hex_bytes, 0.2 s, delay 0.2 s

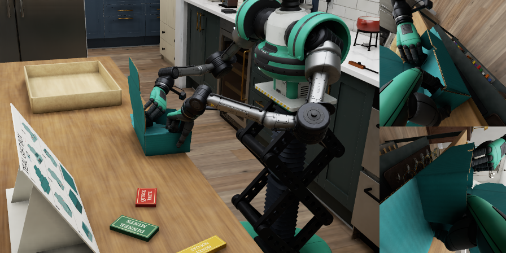R -149 675 1641, -66 70 -27, 36 -1 -93, 0, tips 15 40 124, 20 52 126, 3 52 124, -12 53 121, -28 52 109. L -22 664 1448, -25 97 -6, 31 2 -95, 5, tips 15 -36 123, 23 -56 124, 6 -56 123, -10 -43 54, -22 -42 51. Base. Camera 1552, 1 39 92, 100 -2 0

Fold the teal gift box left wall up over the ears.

800800800800800800FFF800800800800800800800800800800800800800800800800800800800800800FFF800800800800800800800800800800800800800800800800800800
